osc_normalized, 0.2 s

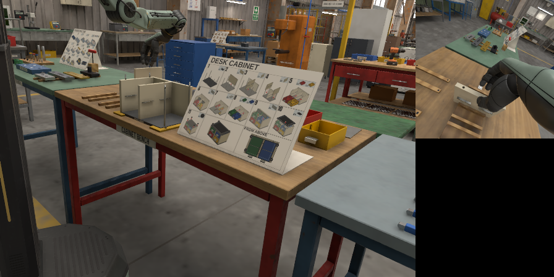R 519 393 1025, -24 -6 -97, -35 94 3, 29, tips 19 32 148, 31 81 150, 8 81 150, -13 48 80. Base. Camera 44 -1230 1233, 44 83 -34, 89 -44 6

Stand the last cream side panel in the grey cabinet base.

[0.000, 0.000, 0.000, -0.004, 0.002, 0.002, 0.49, 0.000, 0.000, 0.000, 0.000, 0.000, 0.000, 0.000, 0.000, 0.000, 0.000, 0.000, 0.000, 0.000, 0.000, 0.000]
